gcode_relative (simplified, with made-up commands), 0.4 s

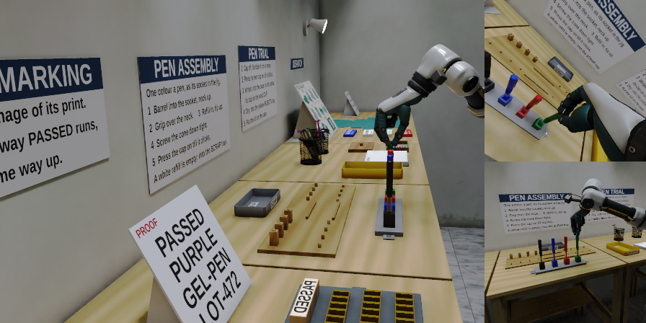R 386 -389 173, 0 -7 -100, 63 -77 6, 0, tips 15 39 124, 24 54 125, 6 54 125, -10 40 65, -21 39 59. Base. Camera 1478 355 394, -62 -76 -20, -77 64 -5

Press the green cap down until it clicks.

G91 G1 X-0.1 Y0.9 Z-10.3
M100 (thumb) -0.7 1.3 -0.2
M100 (index) 0.0 -0.9 0.3
M100 (middle) 0.1 -1.4 -0.2
M100 (ring) 0.0 0.0 -2.6
M100 (little) 1.0 0.0 -1.4
